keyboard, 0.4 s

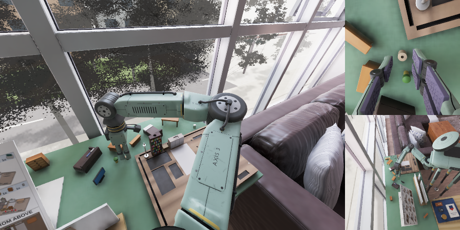R -209 481 365, 0 100 0, 23 0 -97, 34. Base. Head -4 37. Camera 532, 0 60 80, 100 0 0

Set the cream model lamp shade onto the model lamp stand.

> f13
